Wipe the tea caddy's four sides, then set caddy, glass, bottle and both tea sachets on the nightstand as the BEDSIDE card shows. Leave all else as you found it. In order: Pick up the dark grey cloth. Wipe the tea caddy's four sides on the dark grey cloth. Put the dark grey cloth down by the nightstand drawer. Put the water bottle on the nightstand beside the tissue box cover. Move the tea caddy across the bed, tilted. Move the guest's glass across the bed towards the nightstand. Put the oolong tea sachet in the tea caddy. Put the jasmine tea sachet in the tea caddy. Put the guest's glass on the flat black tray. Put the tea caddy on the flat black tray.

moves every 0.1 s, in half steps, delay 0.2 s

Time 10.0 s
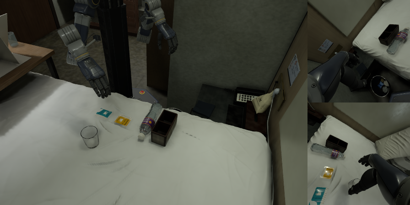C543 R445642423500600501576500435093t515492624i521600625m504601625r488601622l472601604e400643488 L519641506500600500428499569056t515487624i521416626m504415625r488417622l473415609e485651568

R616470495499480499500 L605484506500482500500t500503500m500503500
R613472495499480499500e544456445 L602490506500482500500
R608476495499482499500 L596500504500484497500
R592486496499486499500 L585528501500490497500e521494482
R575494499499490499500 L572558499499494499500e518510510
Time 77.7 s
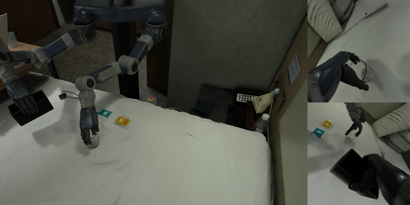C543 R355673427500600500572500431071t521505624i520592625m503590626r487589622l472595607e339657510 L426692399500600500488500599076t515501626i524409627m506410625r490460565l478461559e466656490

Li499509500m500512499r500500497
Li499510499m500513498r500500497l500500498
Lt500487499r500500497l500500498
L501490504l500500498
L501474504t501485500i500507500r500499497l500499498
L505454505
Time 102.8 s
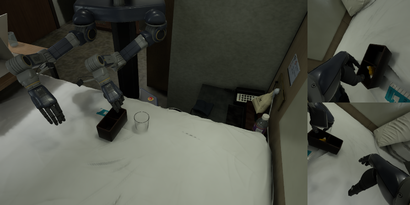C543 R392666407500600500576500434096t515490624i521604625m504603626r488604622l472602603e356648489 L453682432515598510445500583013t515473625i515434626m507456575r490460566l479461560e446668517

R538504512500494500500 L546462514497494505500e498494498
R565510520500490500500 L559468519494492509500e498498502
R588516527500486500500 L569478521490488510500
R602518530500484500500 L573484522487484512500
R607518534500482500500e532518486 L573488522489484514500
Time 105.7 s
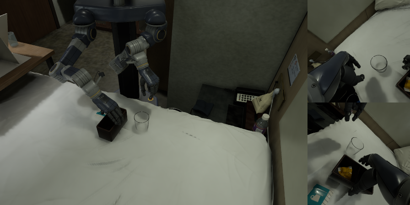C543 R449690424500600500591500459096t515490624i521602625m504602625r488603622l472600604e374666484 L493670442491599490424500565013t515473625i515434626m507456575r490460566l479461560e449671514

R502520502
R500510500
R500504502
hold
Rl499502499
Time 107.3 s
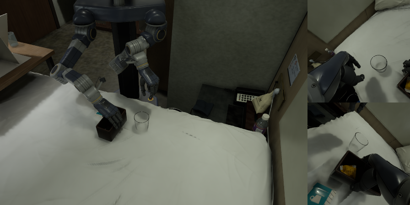C543 R449697425500600500591500459076t515504625i521598626m504592625r488593622l472601604e374669486 L493670442491599490424500565013t515473625i515434626m507456575r490460566l479461560e449671514

R502488500i500484502r500494500
R502476502
R497458503
R489444506
R466448513500498502500
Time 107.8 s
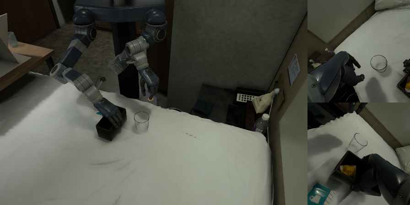C543 R449695424500600500591500459074t515504625i521595627m504591625r488592621l472601604e374668485 L493670441491599490424500565013t515473625i515434626m507456575r490460566l479461560e449671514

R444462523e461488512
R419476531502498502500e445498525
R404488536503496505500e441508536
R397494539503496505500e441514544
R395496540503496505500e442512549
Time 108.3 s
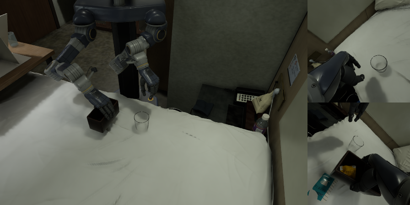C543 R437684429498600500592502460074t515504625i521595627m504591625r488592621l472601604e365664488 L493670441491599490424500565013t515473625i515434626m507456575r490460566l479461560e449671514

R399496539503496505500e449510548
R410496536503496505500e458508542
R435496527e471504530
R459496518502498502500e482500518
R480498508t501541494i500484501
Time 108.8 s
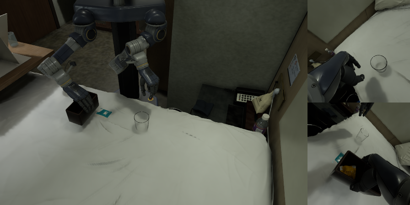C543 R410683440495600502593506463074t515504625i521595627m504591625r488592621l472601604e351668501 L493670442491599490424500565013t515473625i515434626m507456575r490460566l479461560e449671514

hold
hold
Ri500488501r500494500
hold
hold
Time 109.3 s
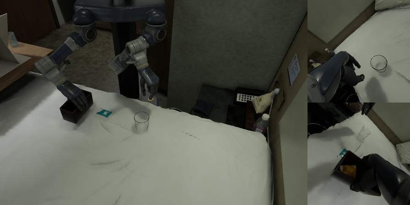C543 R404683442494600503593507464073t516504625i521593627m504592625r488592621l472601604e348668504 L493670441491599490424500565013t515473625i515434626m507456575r490460566l479461560e449671514

R504522501 L498502502500498502500t500506500i500493500
R506546499 L495506503498494502500t500509500i500491500
R504554499502502502500 L491512504498490502500
R504546499 L487516505495488503500
R509534498 L485518505495486503500
R517520496 L483520504495484503500
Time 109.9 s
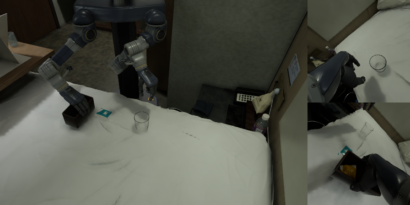C543 R404693441493600504593508463073t516504625i521593626m504592625r488592621l472601604e350673506 L491672442491599488421500561025t515481625i515425626m507456575r490460566l479461560e449672516

R535508491 L481522504495482503500
R548504486e518492473 L483522504495482503500
R557504482e523488468 L483522504495484503500
R558504480e528490467 L483522504495484503500
R558504480e530490468 L485520505495484503500
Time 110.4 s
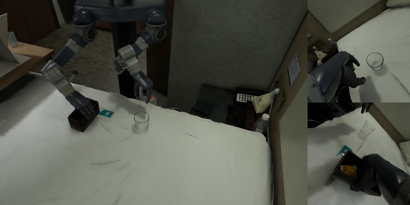C543 R412697438493600503593508463073t516504625i521592626m504591625r487592621l472601604e353674504 L486677442491598481412501548026t515482625i515425626m507456575r490460566l479461560e449677522

R557504482e532490468 L487518503495486503500
R559504482t500540494r501493501e534490468 L489512504495490503500
R559504482e534490468 L493508503498492502500
R557504482e537490469
R557504482t499540494i500489501r500494500e539488472 L500500500
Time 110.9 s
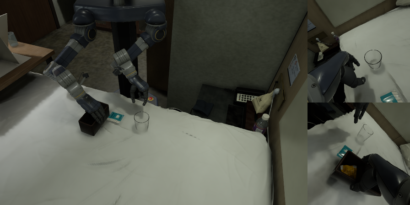C543 R427696432493600503593508463073t515504625i521592626m504591625r488592622l472601604e361671495 L482682443491597476407500537026t515482625i515425626m507456575r490460566l479461560e449680527

R559504482e539486472
R557504482
R555502481
R553502483
R543502489
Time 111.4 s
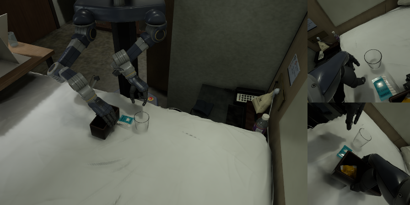C543 R441696426493600503593508463073t515504625i521592626m504592625r487592622l472601604e370667487 L481683443491597476407500536026t515482625i515425626m507456575r490460566l479461560e449681527

R532502493
R528502492
R528502492
R528502492
R528502494
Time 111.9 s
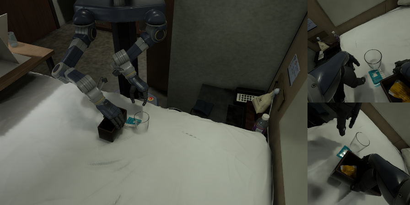C543 R451696423493600503593508463073t515504625i521592626m504592625r487592622l472601604e379665482 L481682443491597476407500536026t515482625i515425626m507456575r490460566l479461560e449680527

R528502494
R528502494
R524498493
R520494494
R513488497
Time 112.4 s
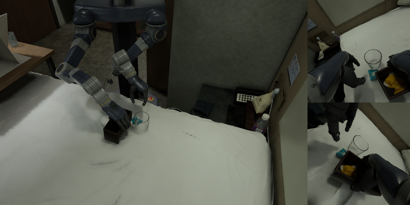C543 R458696420493600503593508463073t515504625i521592626m504592625r487592622l472601604e385663480 L481682443491597476407500536026t515482625i515425626m507456575r490460566l479461560e449680527

R508482500
R506482501
R506484501
R504490501
hold
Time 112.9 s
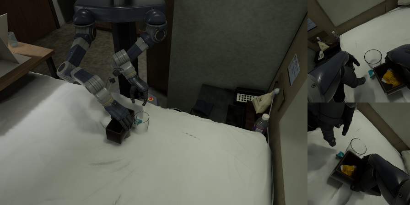C543 R461694419493600504593508464073t515505625i521593626m504592625r487592622l472601604e388660478 L482682443491597476407500536026t515482625i515425626m507456575r490460566l479461560e449680527

hold
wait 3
L495518495
L490536488
L485552482e508514510
L484558480
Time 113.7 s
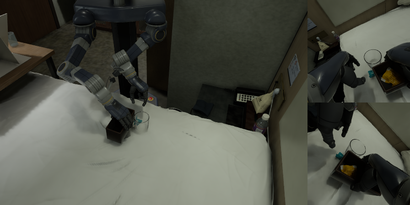C543 R461693419493600503593508463073t515505625i521593626m504592625r487592622l472601604e388660478 L481684442491597476407500536026t515482625i515425626m507456575r490460566l479461560e449681527

L489550485
L494538490
L497530493
L497526493
L499522496
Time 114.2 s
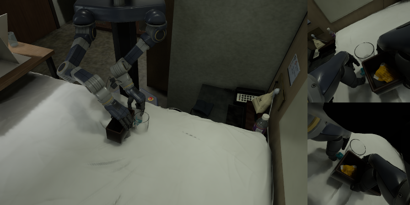C543 R461693419493600503593508463073t515505625i521593626m504592625r487592622l472601604e388660478 L478697438491597476407500536026t515482625i515425626m507456575r490460566l479461560e452685530

L500518498
L500510500
hold
Rt501540494i500490502
hold
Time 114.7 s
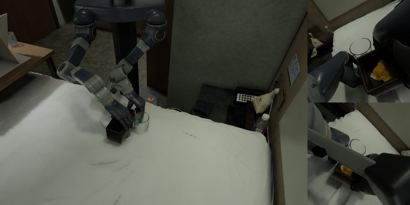C543 R461693419493600503593508463073t515505625i521593626m504592625r487592622l472601604e388660478 L477703436491597476407500536026t515482625i515425626m507456575r490460566l479461560e454687530

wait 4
Lt500493500i500507500
hold
Li500507500
Lt500494500i500507500
Lt500495500i500507500
Lt500495500i501508500
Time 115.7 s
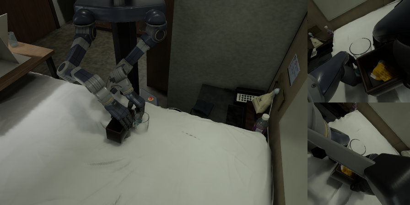C543 R461693419493600503593508463074t515504625i521595627m504592625r487592622l472601604e388660478 L477703436491597476407500536016t515475625i515432626m507456575r490460566l479461560e454687530

Lt500495500i501508500
Lt500495500i501507500
Lt500494499i501508499
Lt500494500i501507499
Lt500495500i501506499
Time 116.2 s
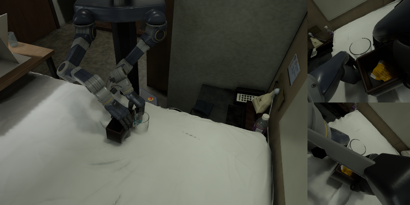C543 R461693419493600503593508463074t515504625i521595627m504592625r487592622l472601604e388660478 L477703436491597476407500536003t515468625i516444626m507456575r490460566l479461560e454687530

Lt500495500i501506499
Lt500493499i501506498
Lt500492499i500503499
Lt501487496i502513496m500500499r500500499l500500499
Lt502478492i504522491m500500497r500500497l501500497
Lt502478491i504524490
Lm500500497r500500497l501499497
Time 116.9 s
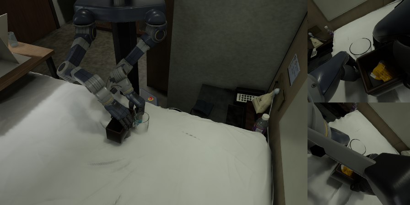C543 R461693419493600503593508464074t515504625i521595627m504592625r487592622l472601604e388660478 L477703436491597476407500536000t515463626i516446626m507456574r490460566l479461560e454687530

R500496502 L502496502m500500497r500500497l501500497
R491496504 L501488504m500500497l500500498
R482498508e478502505 L503478507m500500497r500500497l500500498
R473500512498500498500e470506508 L502470511t502476491m500500497l500500498
R468500514 L505460515i504524489m500500497r500499497l500499498
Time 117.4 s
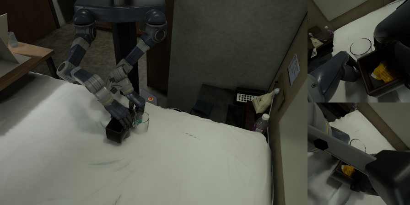C543 R460693419493600503593508464074t515504625i521595627m504592625r487592622l472601604e388660478 L477702437491597476407500536000t515463625i517447626m507456569r490460561l479461555e453687530

R466502515499500496500 L508448520t503475490m500500497l500499498
R464506515497500493500 L509438523500502500500i504525488m500500497r500499498
R464506515498500491500 L509434524500504500500t504474489i505526488r500499498l500499499e479474491
R473506512497500493500 L511432525500514500500t505473489m500499498l500499499e479472491
R484508509 L511430525500532500500t507473489i505526487r499499499
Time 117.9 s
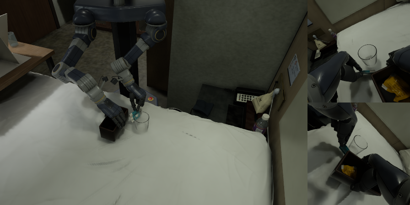C543 R451694423496600502593504464074t515504625i521595627m504592625r487592622l472601604e378665483 L479690441491597476407500536000t513463625i517448626m507456565r490459557l478459552e451684529

R495508505 L510434521500542500500t507472488i505527486r499498499
R500506502 L509444516500542500500
R502504502 L508462510500530500500t507470486i506530484r500499500
L503482505500514500500t508469486i506531484
Lt508468485i506531483
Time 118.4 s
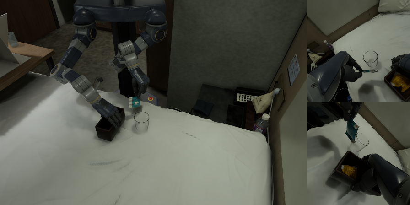C543 R447697424499600500593501463074t515504625i521595627m504592625r487592622l472601604e374669486 L481673446484597479421500561000t511462625i517449626m507455563r490457556l478458551e447677526

L502500502i506532482
Lt509467484
Lt509466484i506533481
Rt502538495i500488501m500486500r500494501 Lt510465483i507533480
R500500502t501519500i500494501m500493501r500497500 Li507534480
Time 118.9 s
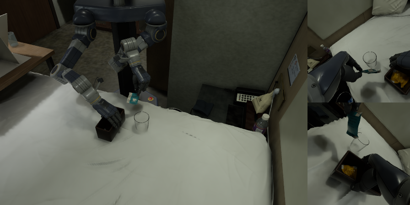C543 R447697424499600501593501463074t515504625i521595627m504592625r487592622l472601604e374669486 L481671447483597481424500566000t509462624i517450625m507455563r490457556l478458551e446676525

Rt500499500i500501500m500499500r500500499 Lt510464482i507534479
Rt500498500i500503500m500501500r500501500l500501499 Li507535479
Rt500498500m500503499r500503500 Lt511463481i508535478
Rt500498500i500502500m500504500r500504500 Lt511462480i508536477
Rt500491499i500504499m500510500r500508500l500501500
Rt500490499i500506499r500508500l500502499 Lt511461479i508537476
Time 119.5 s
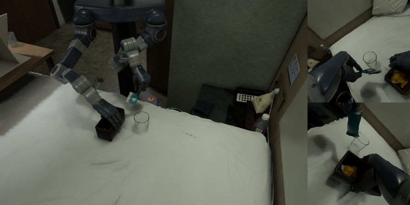C543 R447697424500600500593501463080t515501625i521599626m504594626r487594621l472602603e374669486 L481671447483597481424500565000t509462624i517450625m507455563r490457556l478458551e446676525

Rt500490498i500506498r500506500 Li508538475
Rt500497499i500504498 Lt511460478
Ri500502499 Li508538474
R502492500t500501501i501503499 Lt512460478
R502482500l499504498 Lt516465481i507531477
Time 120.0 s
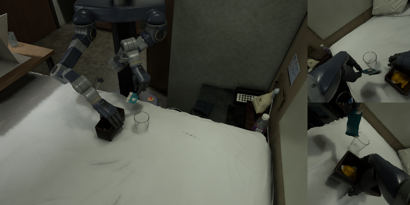C543 R447697424499600501593501463096t515489623i521605624m504603626r487604621l473601604e374669486 L481671447483597481424500565000t508461624i517450625m507455563r490457556l478458551e446676525

R500466502l499503498 Lt511481490i502507495
R498450502i500499500l499501499 L500498502t510483491i501506496
R486442497500502500500i499497501l500499501 L495498497502502498500t510482490i502508494
R467442491500506500500i499496501e483468492 L488500489505506495500t507497500i499494504m500503501r500501501l501500501
R441448481500512500500i500497501e471470500 L481500482508508490500t507493497i500499500m500503502r500501502l501501501
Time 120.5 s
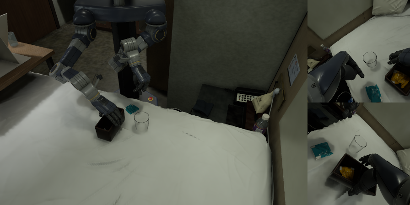C543 R447690424499600501593501463096t515490624i522607624m504604626r487604621l472603603e374666484 L481671447483597481424500565000t509441616i521474613m506453562r490457556l478458551e446676525

R418456472500516500500e464474506 L473498476512512484500t507491496i500501500
R404462469500516500500 L465498472514514483500t506506503i497485508m500501499r500499498l500499498
R399466468500518500500 L464500470516514483500t505499500i499492505m500499498l500499498
R399466466500518500500 L464500470516514483500t505505502i499489506
R399464466500518500500 L464500470516516483500t505511504i499483508m500499498r500499498l500499498
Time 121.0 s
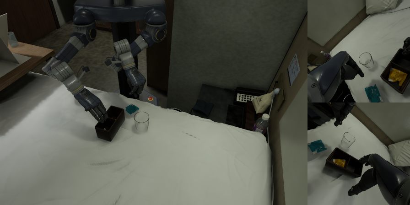C543 R429677419500600501588501453096t515490624i521603625m504604626r487604621l472602603e366659485 L475671442493599491431502572000t510443617i521471616m506453563r490458557l479459552e446673521

R401464468498518502500e472470508 L464502468514516485500t504514505i498481509m500503500r500500501l500500501
R402468468498518502500e474464505 L462502467514514485500t505513505i500482509m500504503r500501503l501501503
R418472474500516500500e483468502 L455504462511512486500t504507502i500491504m500504505r500502505l501502504
R441478481500512500500 L447508452508510492500i501493503m500502505l501502503
R466486488 L441512444505506495500r500501502l500501502
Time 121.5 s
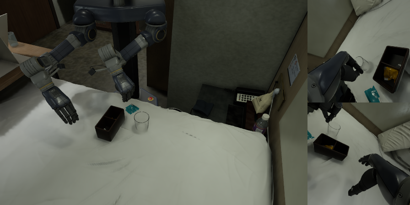C543 R401669409500600500579500439096t515490624i521603625m504604626r487604621l472602603e358652488 L465671433509599506442501581000t509451620i519458622m506455563r490457556l478458551e446666515

R486492497500502502500 L436512439t503505502
L442512446i501494502r500500501
L459508462
L478504481
hold
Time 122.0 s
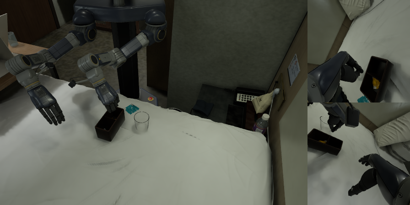C543 R392665406500600500576500434096t515490624i521603625m504604626r487604621l472602603e356648488 L449675418516598510445500584000t509452620i520456623m506457568r490459560l478460554e448654505

hold
Lt502505501i501493503
hold
hold
Li501496501
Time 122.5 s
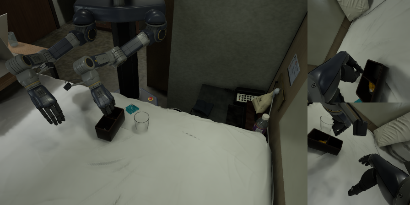C543 R392665406500600500576500434096t515490624i521603625m504604626r487604621l472602603e356648488 L446675416515598510446500584000t509453620i520457623m506457568r490459560l478460554e449652503

R504498501 Li501499500
Lt503486494i501517493l501500501
Lt504472485i505528484m500499499r500500499l501500500
Lt501508502i502494502m500500506r500501506l500501505
Lt503512504l500501505
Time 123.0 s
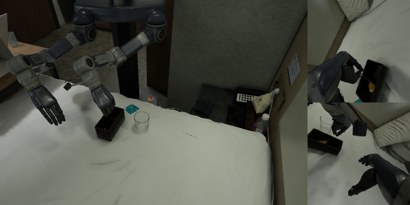C543 R392665406500600500576500435096t515490624i521603625m504604626r487604621l472602603e357648488 L446675416515598510446500584000t510456620i519452625m506457568r490459560l479460555e449652503

L505498503t501519506i501474509
L519494506t502521503i501476504m500500502
L537490510t502521501i500476501e496510507
L564484514t502516501i499484500e498518510
R505498505 L587482521t502508501i499492499e503528507
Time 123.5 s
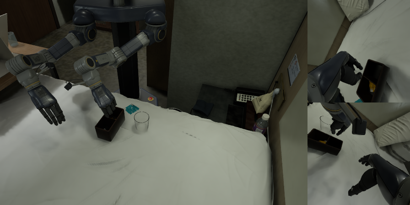C543 R392665406500600500576500434096t515490624i521603625m504604626r487604621l472602603e357648488 L447675416515598510446500584003t510466622i521441627m506457574r490460566l479461560e449653503

R513502507500498500500 L605482525498498502500t502502501i498499499e507532504
R525504509500496500500 L611484528i498500499e512532503
R540506513500492500500 L614490531497496503500t502499501i498500500e515528499
R551508517500490500500 L614496533494494507500i497500500e515524495
R559510521500490500500 L614498533494492509500
